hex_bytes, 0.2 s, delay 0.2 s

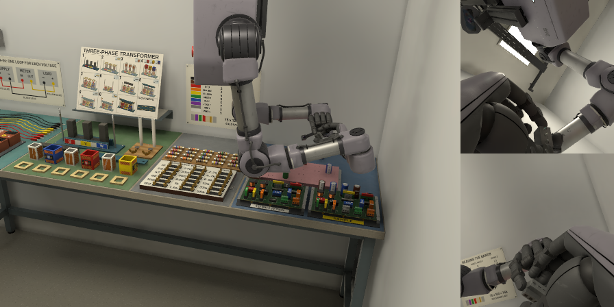R 325 576 1402, -66 37 65, 48 -46 75, 30, tips 15 25 124, 22 69 125, 5 70 126, -11 40 66, -27 37 59. L 321 579 1418, -6 18 -98, 37 92 14, 9, tips 15 -29 124, 22 -62 126, 5 -45 63, -12 -42 56, -28 -40 51. Base. Camera 844, 1 42 91, 100 -3 0

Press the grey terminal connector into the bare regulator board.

800800800800800800D7E8018178007FC7D47FA8007CF7F4800800800800800800800800800800800800FFF800800800800800800800800800800800800800800800800800800
